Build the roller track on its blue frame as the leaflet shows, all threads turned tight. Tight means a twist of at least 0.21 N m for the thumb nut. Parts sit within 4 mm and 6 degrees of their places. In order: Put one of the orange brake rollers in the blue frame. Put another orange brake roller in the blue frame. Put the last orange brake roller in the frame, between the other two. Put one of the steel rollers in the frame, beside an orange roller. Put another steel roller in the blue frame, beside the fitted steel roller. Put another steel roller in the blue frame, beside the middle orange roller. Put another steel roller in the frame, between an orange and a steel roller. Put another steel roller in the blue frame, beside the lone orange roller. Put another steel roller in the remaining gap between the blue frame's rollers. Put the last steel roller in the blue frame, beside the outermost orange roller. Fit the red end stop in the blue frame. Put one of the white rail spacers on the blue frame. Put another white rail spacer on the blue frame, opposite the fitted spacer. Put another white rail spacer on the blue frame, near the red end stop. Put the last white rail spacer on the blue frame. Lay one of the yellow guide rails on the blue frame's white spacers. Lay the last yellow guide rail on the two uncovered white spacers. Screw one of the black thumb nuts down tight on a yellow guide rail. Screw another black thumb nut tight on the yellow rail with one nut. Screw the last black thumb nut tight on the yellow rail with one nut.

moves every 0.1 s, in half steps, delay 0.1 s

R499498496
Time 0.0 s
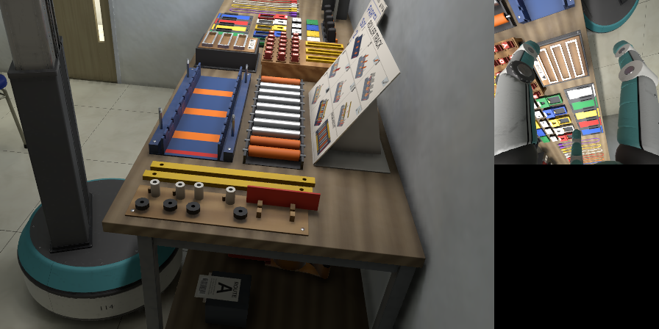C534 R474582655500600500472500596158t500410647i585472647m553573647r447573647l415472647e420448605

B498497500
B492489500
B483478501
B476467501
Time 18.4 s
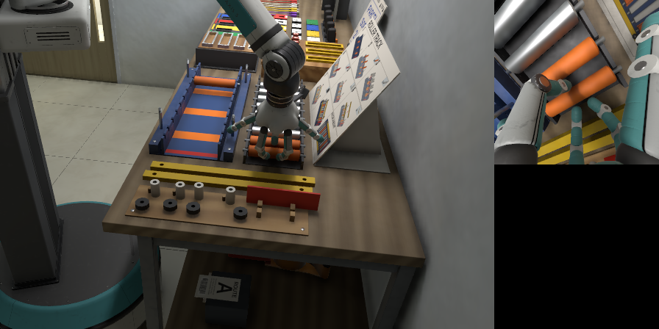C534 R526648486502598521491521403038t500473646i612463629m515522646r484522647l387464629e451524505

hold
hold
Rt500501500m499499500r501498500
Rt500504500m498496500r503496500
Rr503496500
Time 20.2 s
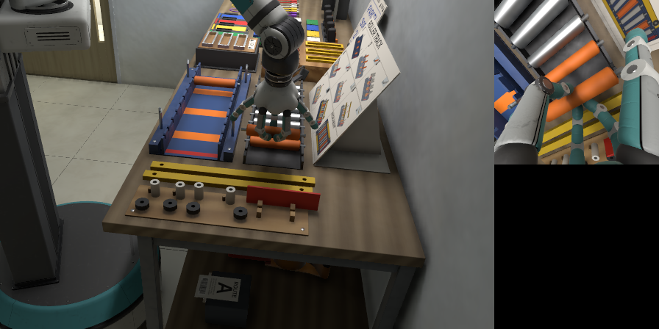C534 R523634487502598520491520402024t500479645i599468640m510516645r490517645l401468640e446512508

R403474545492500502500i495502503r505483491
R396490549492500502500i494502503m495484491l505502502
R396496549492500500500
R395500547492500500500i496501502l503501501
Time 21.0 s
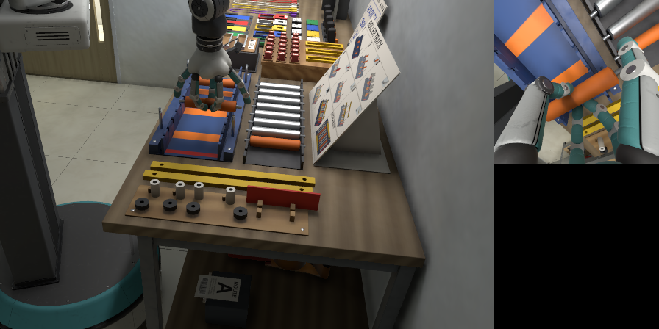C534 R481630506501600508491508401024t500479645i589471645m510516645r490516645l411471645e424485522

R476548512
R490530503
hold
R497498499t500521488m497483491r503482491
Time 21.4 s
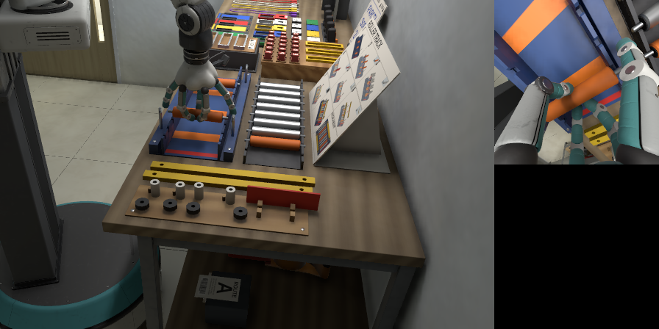C534 R476639509500600507491507401024t500479645i589471645m510516645r490516645l411471645e427488521

hold
hold
hold
hold
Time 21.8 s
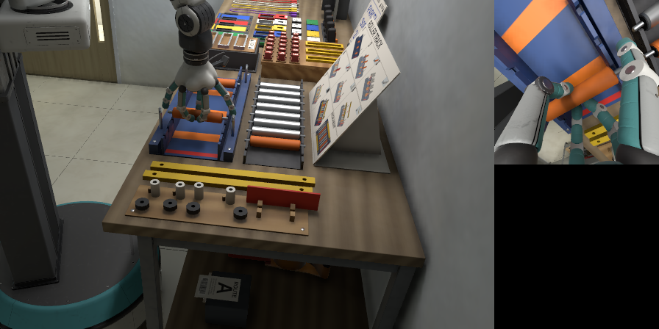C534 R476639508500600507490507401024t500478646i589471645m510516645r489516645l411471645e428488521

R499498498
Rm498483492r502483492
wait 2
R498514501
R499528498499498498500
R499530498t500522487m499483492r501482492
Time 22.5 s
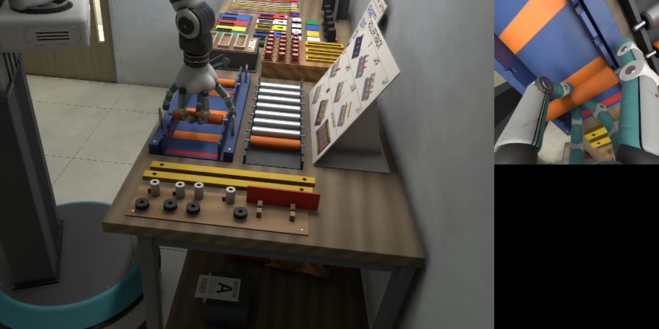C534 R477642508501600507491507401024t500478646i589471645m511516645r489516645l411471645e430490520

R497524499
R498512501
hold
hold
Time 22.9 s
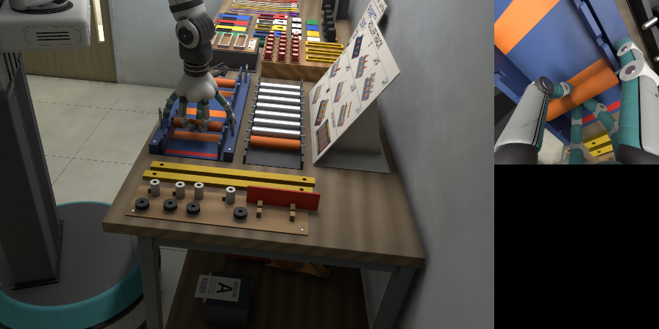C534 R477645508501600507491507401024t500478646i589471645m511516645r489515646l411471645e432492519

hold
Rt500511494m498492496r502492496
Rt500501500m500499500r500499500
Rt500499500m501500500r499500500
Rm501501500r499501500
Rt500500499
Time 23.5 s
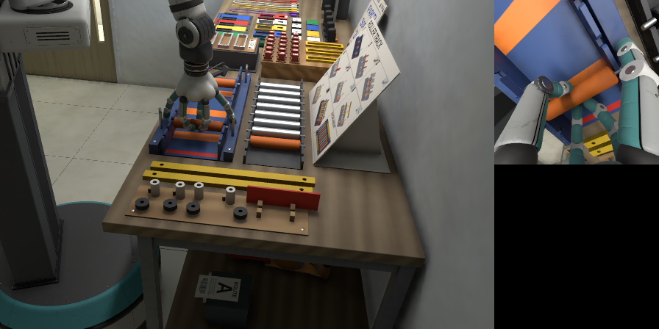C534 R477645508501600507491507401026t500476647i589471645m511516646r489516646l411471645e432492519

Rt500500499i502500499m502501500r498501500l498499499
Rt500498499m503503500r497503500
R497500499
Rt500498500m501502500
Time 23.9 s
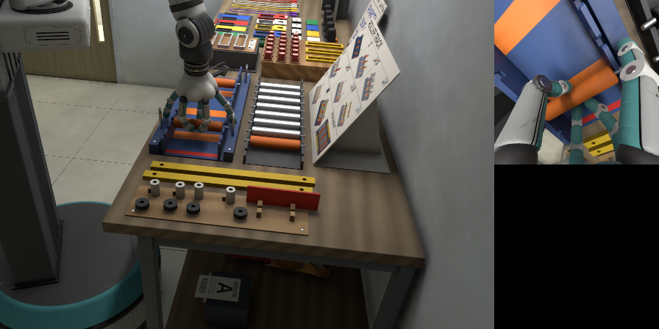C534 R477645508501600507491507401031t500474646i590471645m513519646r487519646l409470644e432492519

Ri511496494m501502500r498502500l490497494
R498488501t500500501i515495491m501502501l487496492
R498470501i514495491m502502501l483495489
R502452499i510496492r499501501l487496491
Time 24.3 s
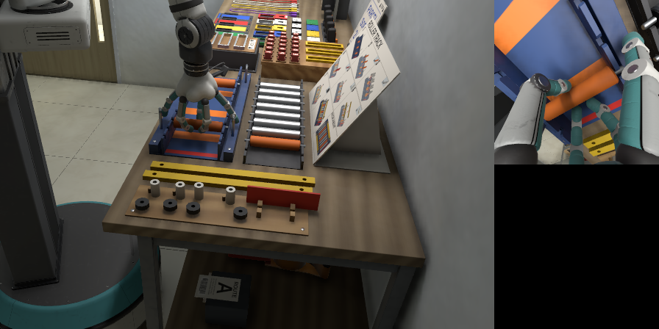C534 R477645508501600507491507401036t500473646i599468640m514521646r485521646l402468640e432492519

R510438497i508497493l491497493
R531438492503500501500i506498494l495498496
R561448487506500500500i504499496
R583466483508500500500
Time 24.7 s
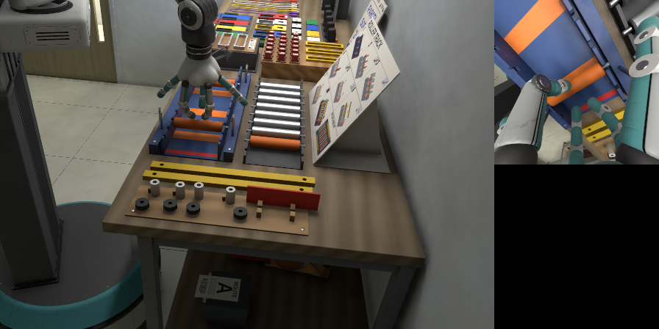C534 R481632507501600508491508401038t500473647i611464631m516522646r484522647l388464630e426487521

R596484478508500500500
R600494477508500500500i501500499
R600498477508500500500
R598502478508500498500
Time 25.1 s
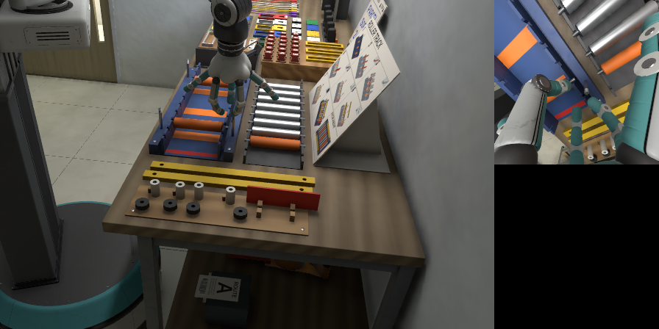C534 R502629503501599514491514401038t500473647i612464629m516522646r484522647l387463629e436496517

R596508478508500498500
R586520481506500498500
R569538485506500498500
R545548490
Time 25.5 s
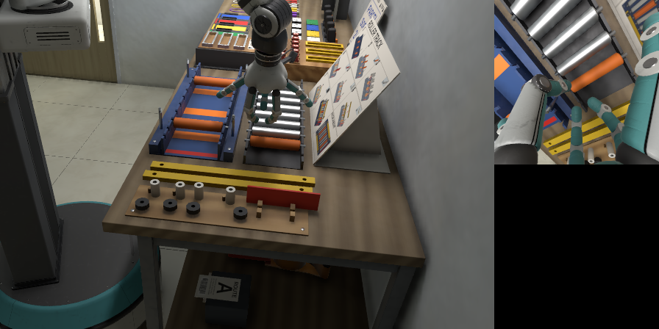C534 R522632499501598519492519402038t500473647i613464629m516522646r484522647l388463630e446510513

R523550493
R510536499
hold
R498500501
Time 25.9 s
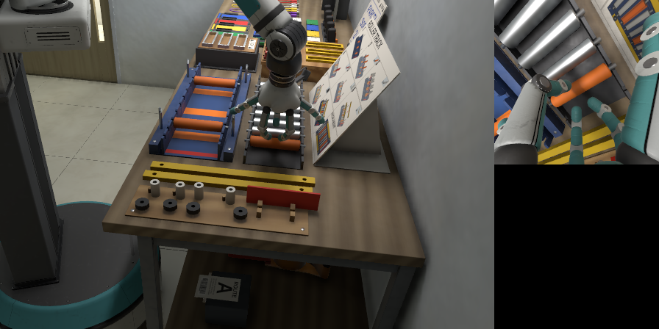C534 R527641497501598521491521403038t500473647i613464629m516522646r484522647l388463630e450517512

hold
hold
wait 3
R497498503
hold
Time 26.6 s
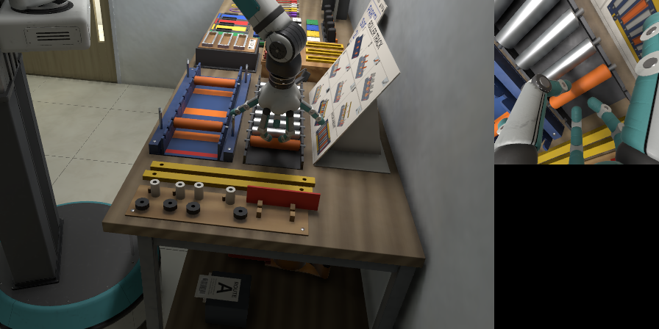C534 R527641497502598520492520402038t500473647i613464629m516522646r484522647l388463630e450517512

hold
hold
R498518501502502499500
R498536501
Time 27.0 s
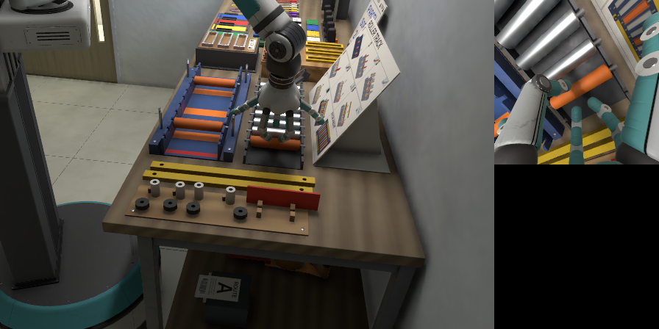C534 R527642498502598520491520402038t500473647i613464629m516522646r484522647l388463630e450517512

R497542499
R499532498
R498518501
hold
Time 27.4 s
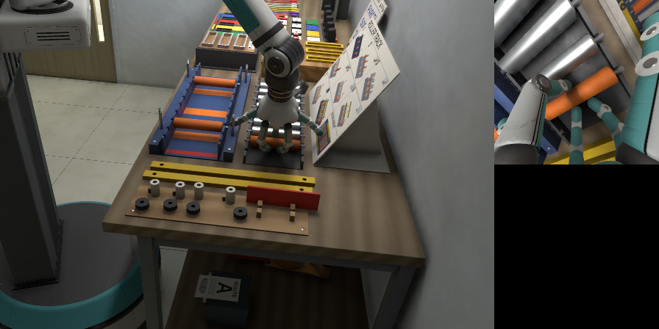C534 R527650497502598521491521403038t500473647i613464629m516522646r484522647l388463630e453522511

Ri501499499
Ri500500501
Rt500502500m499499500r501498500
Rt500505500i499500501m497496500r503495500
Rt500505500
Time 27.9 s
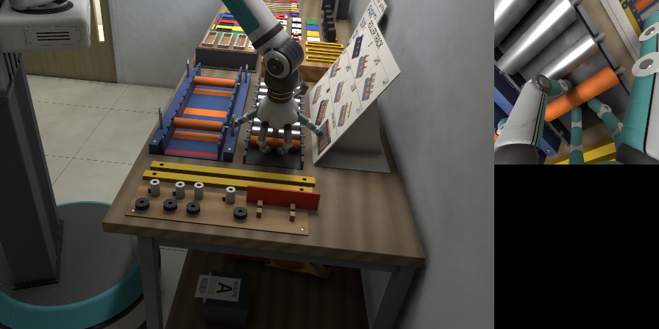C534 R527650498502598521491521403037t500474647i613463629m516522647r484521647l388463630e453523511

Rt500505500m497496500r504495500
Rt500500499m497496500r501499500
Rt500509496i498501502m496494497r505493496l501500501
Rt500517491i495502505m493489493r509487492l504501503
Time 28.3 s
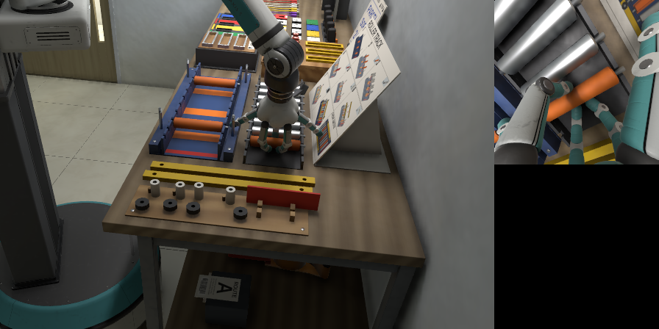C534 R527650498502598521491521403029t500477647i612463629m513518647r487518648l388463630e453523511

Rt500521488i494502505m491487490r510485489l507502506
R498494501i494502505m492487492r509486491l506502505
R498476501i494502505r508485491l506502505
R498454501t500522487i494502505m493486492r508484491l506502505
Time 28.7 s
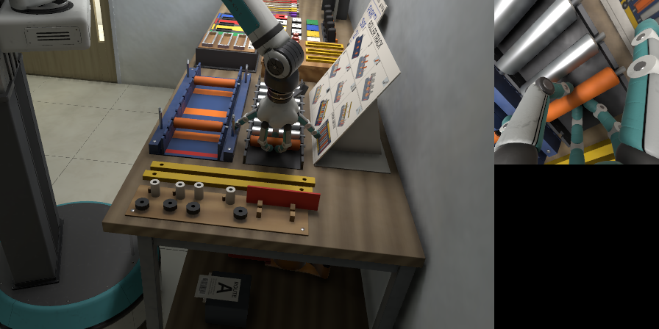C534 R527650498502598521491521403024t500478646i606465635m510516645r490516646l393465634e453523511

R494432502i494502504m493485491l506502504
R488422508498500501500t500522487i495502504r507483491l506502504
R472418525i496501503
R454424546496500501500i496501503l505502503
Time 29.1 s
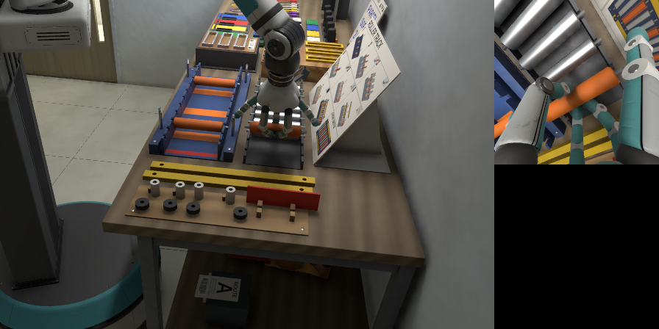C534 R526638498502598521491521403024t500479646i600467640m510516645r490516646l401467640e449514512

R434448563494500502500i499500500m494485491r506483490l505502503
R422472573494500502500
R418490578494500502500m495485492l503501502
R418496578494500500500
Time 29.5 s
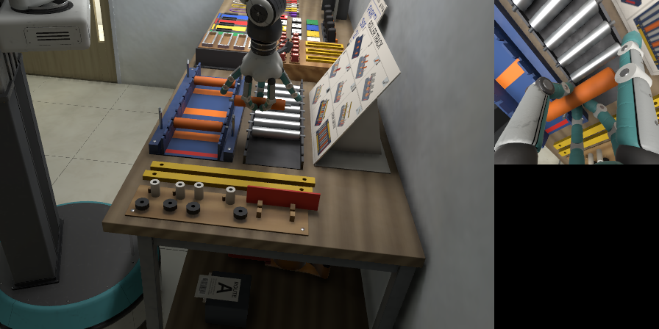C534 R514627510502599517490517402024t500479646i596469643m510516645r490516646l405469643e439498521

R418498578494498500500
R418496578494498502500i505499497m495484492r505482491
R419500576492500502500
R420508573494500502500
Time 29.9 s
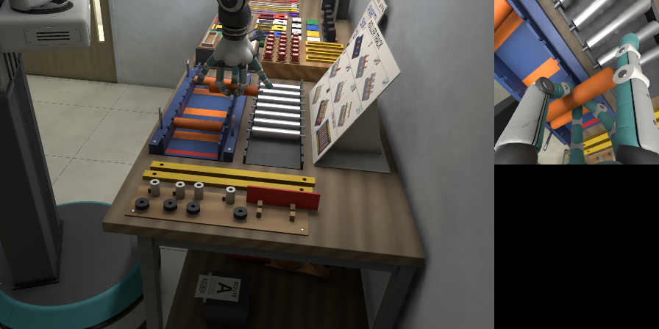C534 R494627529501599511491511401024t500478646i596469643m510516645r489516646l407470644e427486532

R430524566496500501500
R445538551496500501500m496484492r504482491l499500499
R464548532
R479546515
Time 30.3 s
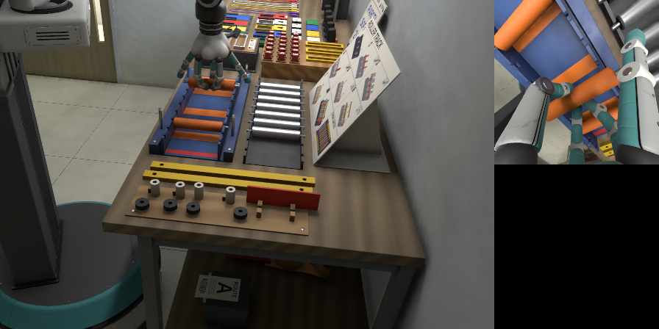C534 R481633542501600507491507401024t500478646i599468641m510516645r489516646l407470644e427485538

R493528504500500500500t500522488m497484493l502501501
R497508499
R497498499
Rt500522488m498485493r503483492l502500501
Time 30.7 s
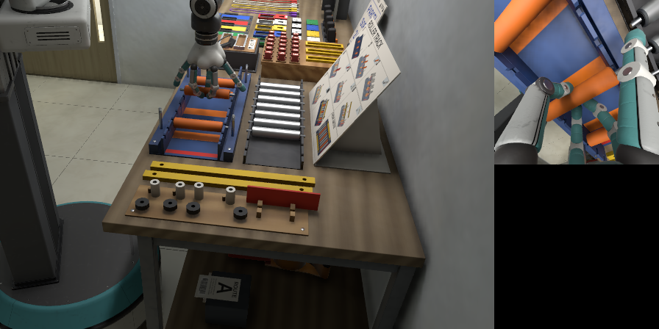C534 R479639543501600507491507401024t500478647i599468641m510515646r489515646l408470644e429487538

R499500498t500521488m499486493r502484492
R499514498t500520489m500487494r501485493
R499528498
R499530498m501487495r500486494
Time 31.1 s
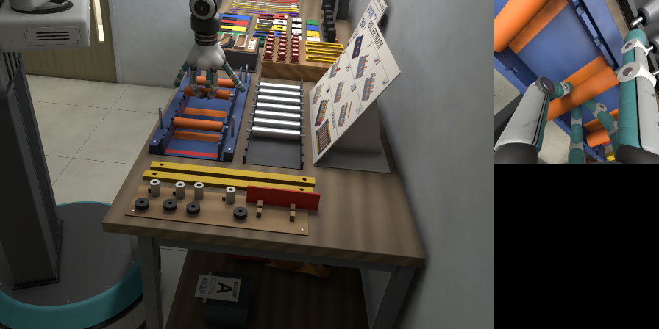C534 R479641543501600507491507401024t500477647i599468641m511515645r489515646l409470645e432489538

R499524498t500520489
R497512499
hold
hold
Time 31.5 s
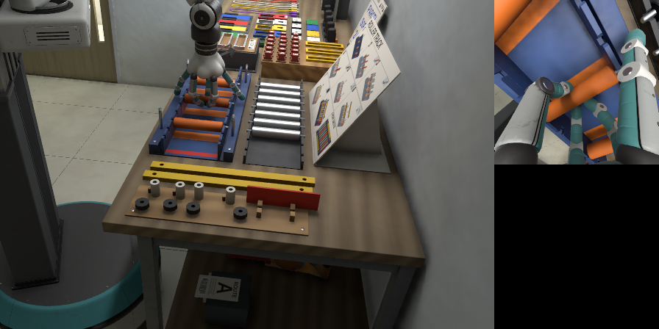C534 R479645543500600507491507401024t500477647i599468641m511515646r489515646l410470645e434491538

R500498500t500515492m500491496r500489496
Rt500505498m500497499r500496499
Rt500499500m501500500r500500499
Rm501500500r499500500
Rt500499500m501500500r499500500
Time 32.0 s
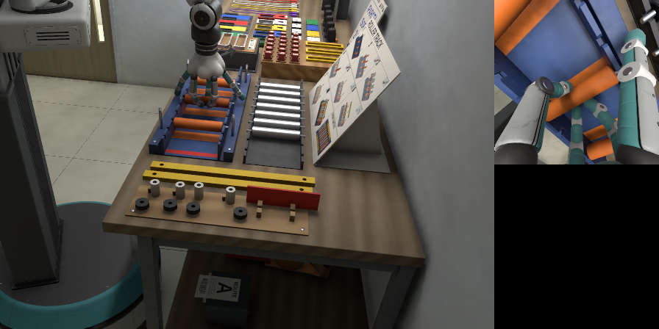C534 R480645543501600507491507401026t500476647i599468641m511516646r489516646l410470645e434491538

Rm501500500r499500500
Rt500497499m502502499r497502499
R497500499500498500500t500496499m504503499r496503499
Rt500497500m504504500
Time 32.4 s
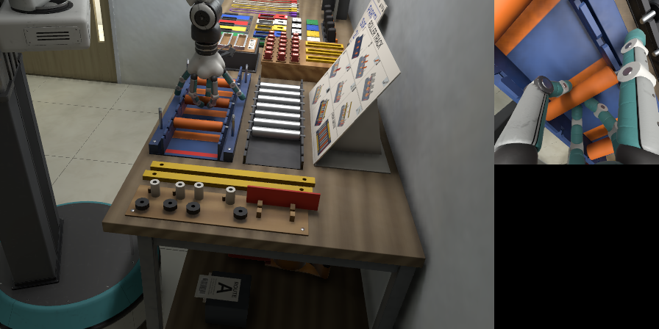C534 R480645543501600507491507401031t500474647i599468641m512518646r487518646l410470645e434491538

R497498499500500500500t500499500i504499497r498503500l494498496
R498494501t500501500i509497493m501502501r499502501l487496492
R498478501i507497494l484495490
R500458500500498500500i505498496l487496491
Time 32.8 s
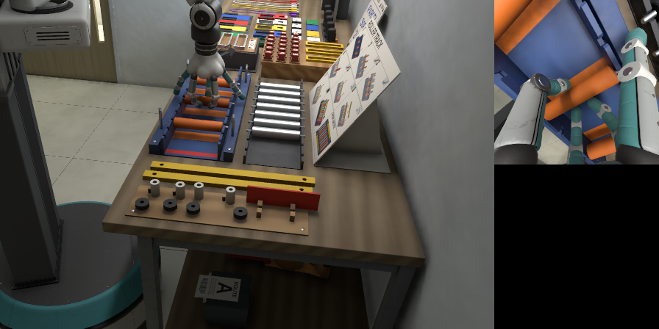C534 R479645543500600507491507401038t500472647i603467638m516521646r484521646l402468640e433490538

R508440506502484499500i508497493l490497492
R519434513502468499500
R532446523503450501500l496499497
R541464529503434501500i504499496l496499496
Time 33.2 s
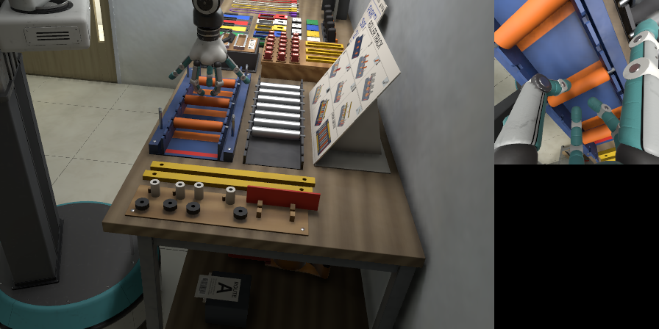C534 R481634544500600508503508400038t500473647i609464633m516522646r484521646l392465634e427485539

R544480532503428501500
R544488534503428501500l497499497
R542494533503428503500i503499497
R542496533503428503500
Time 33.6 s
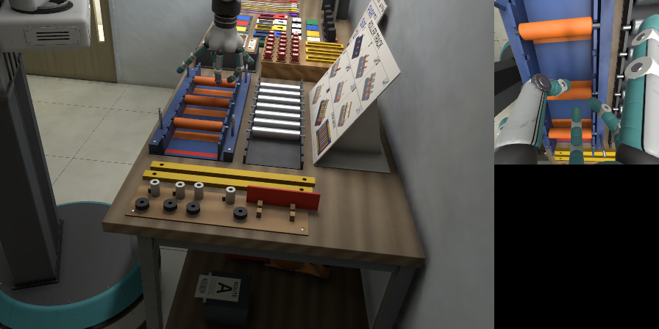C534 R492629552494600508557510418038t500473647i610464632m516522646r484521646l388464630e431489543

R544498532504428501500
R544498534503428501500
R544498532503428503500
R542498535501428504500
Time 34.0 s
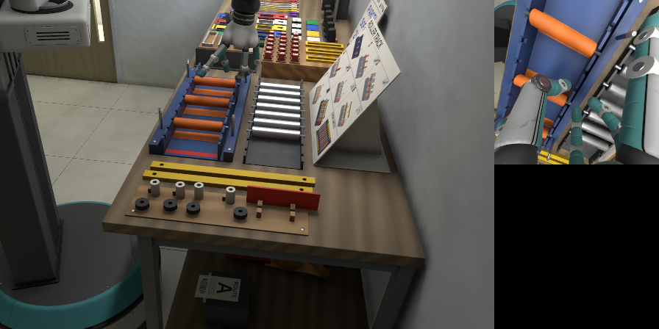C534 R500629559489599505587512453038t500473647i612464630m516522646r484521646l387463629e436493546

R542500533501428502500
R542498535501428502500
R544498532501428502500
R542498533501428502500
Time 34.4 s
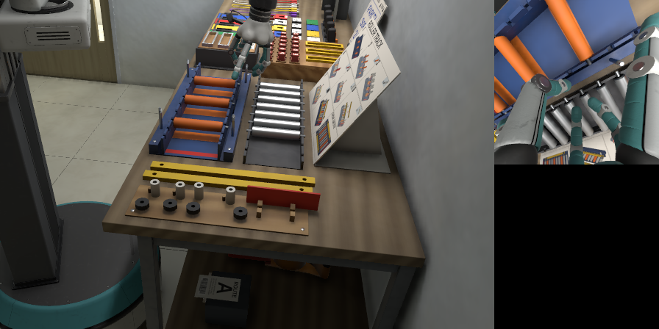C534 R509629566485599499599515504038t500473647i612464630m516522646r484521646l387463629e442500551

R542500533499428503500
R542498535499428503500
R542500535499428503500
R542500533499428503500
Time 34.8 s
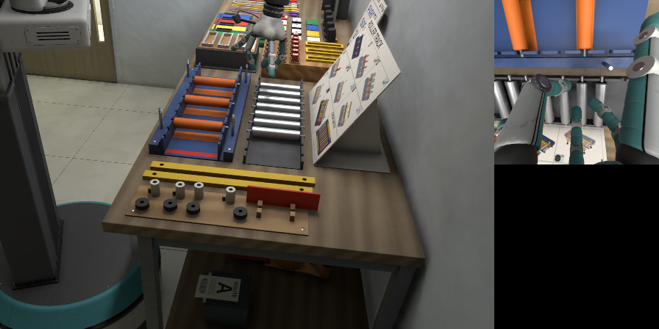C534 R519629573486599490582517554038t500473647i612464630m516522646r484521646l387463629e447508557

R542506533498428501500
R542512533498428501500
R539526532498430501500
R536540528497436499500
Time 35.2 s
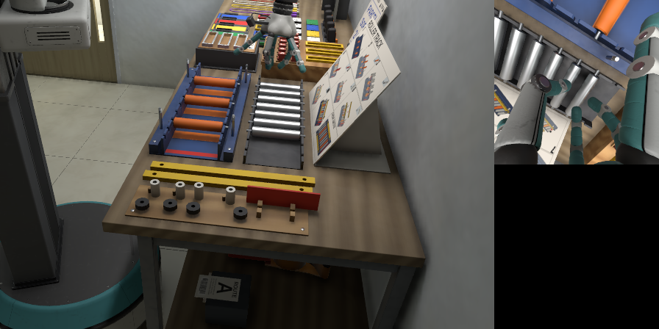C534 R530631582492598482536520591038t500473647i612464630m516522646r484521646l387463629e451519565

R525550519497454499500
R512548511500476500500
R504530501500490500500
hold
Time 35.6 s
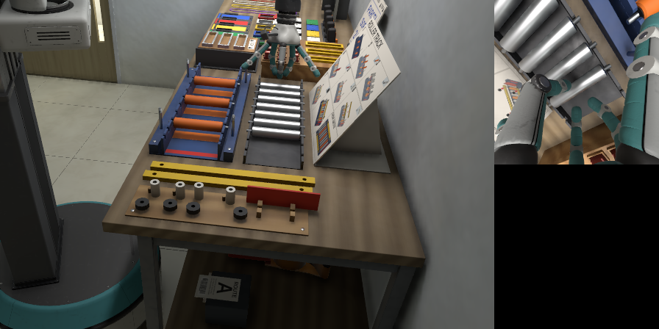C534 R535641586497598479509521597038t500473647i612464630m516522646r484521646l387463629e454527568

hold
hold
R497498499
hold
hold
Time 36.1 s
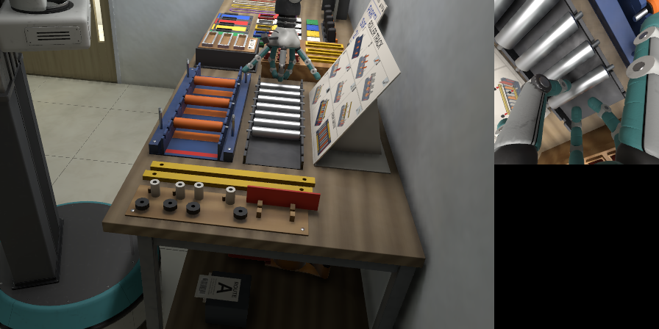C534 R535641586498598479508521597038t500473647i612464630m516522646r484521646l387463629e454527568

R499498496
hold
R499498496
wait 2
R499518496
R498536494
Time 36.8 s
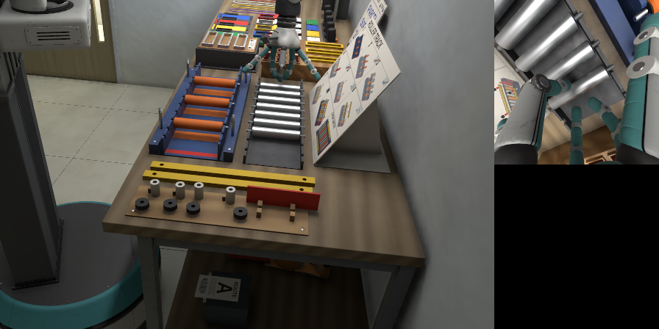C534 R535643585498598479509521597038t500473647i612464630m516522646r484521646l387463629e454528568

R498540494
R499530496501502497500
R499516498
R497504499
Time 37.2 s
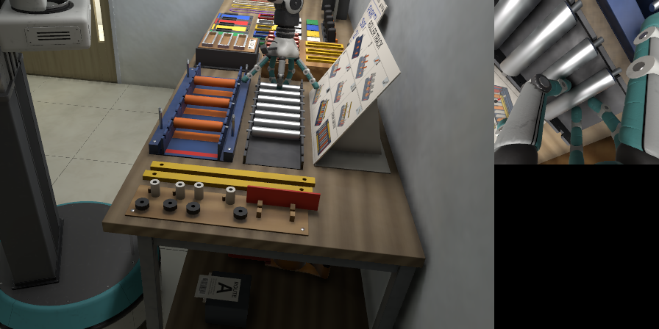C534 R535650585498598479509521597038t500473647i612464630m516522646r484521646l387463629e456532568

hold
hold
Rt500502500i501500499m499499500r501499500
Rt500506500m497496500r503496500
hold
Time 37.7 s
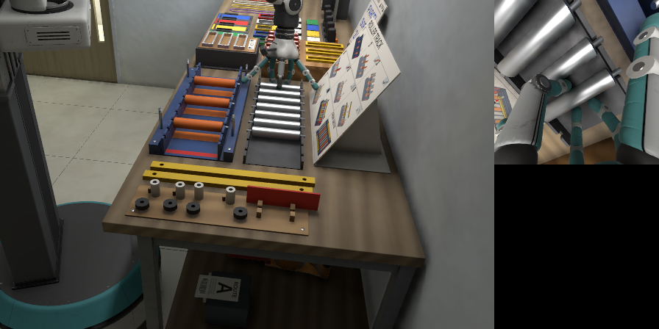C534 R535650585499598479510521597036t500474647i612464630m515521646r484521647l387463629e456532568

Rt500506500m497496500r503496500
Rt500500499m497496500r501500500
Rt500506497m498497498r503496498l501500501
Rt500514492i499500501m494491494r507490494l505502505
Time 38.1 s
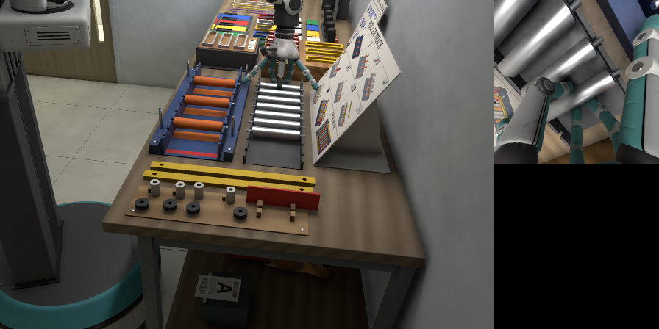C534 R535650585499598479510521597029t500477647i611464631m513518647r487519647l387463629e456532568

Rt500521488i496501504m491486490r510485490l506502505
R499494496t500522487i493502506m491485490r510484490l506502505
R499478498i493502506r507484491l506502505
R499454498i494502505m494485492l506502505
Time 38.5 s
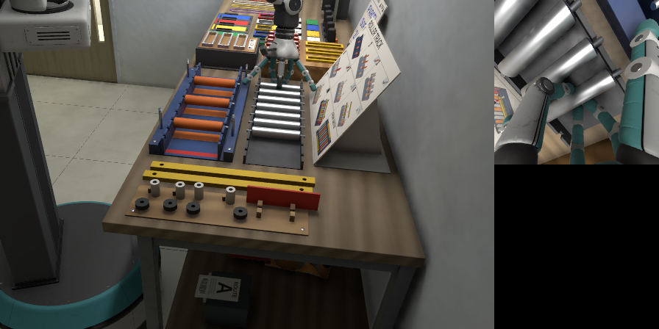C534 R535648585499598479510521597023t500480646i605466636m509517645r491517645l394466635e455531568

R497432499i495501503r505484492l506502505
R491418499i497501502m495485492r504484492l506502504
R467414502503500501500
R440420502504500501500
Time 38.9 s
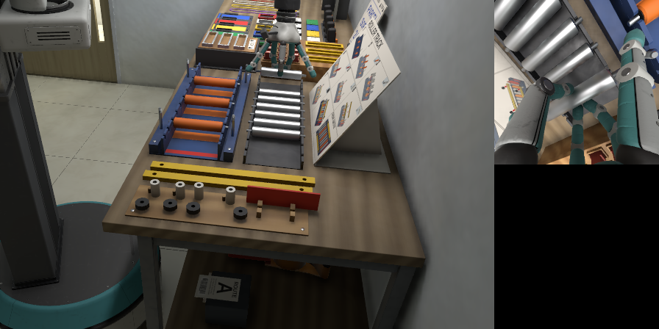C534 R534635585499598480510520597023t500479646i598468641m509517645r490517645l400468640e453523567

R413444504506498500500i502499499m496484492l504501502
R395470508508498500500m497484492r504483491l505501503
R385488509508500500500
R385496509509502501500m497484492r503483491l504501502
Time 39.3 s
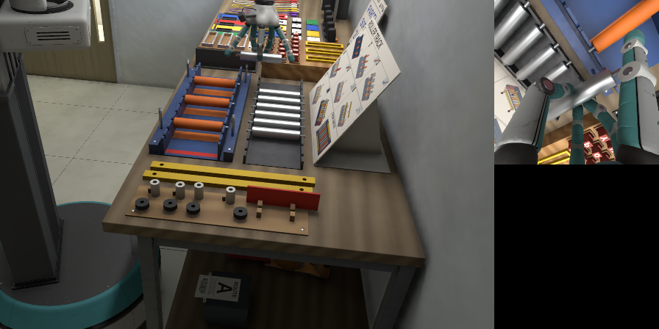C534 R511625587500599485509515599023t500479646i599468641m510516645r490517645l406469643e438500565

R387502508509500501500
R391510507509500501500
R408526506508500500500m498483492r502483492l502501501
R428544506506500500500
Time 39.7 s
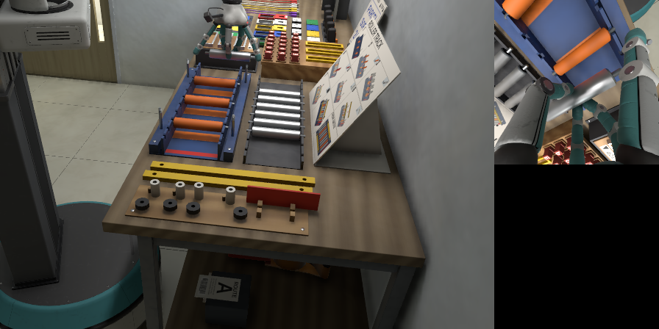C534 R491627589500600491509509599023t500479646i599467640m510516645r490516645l408470644e429492564

R459554502
R485552498
R497532497t500522487m499483493r501482492l501501500
hold
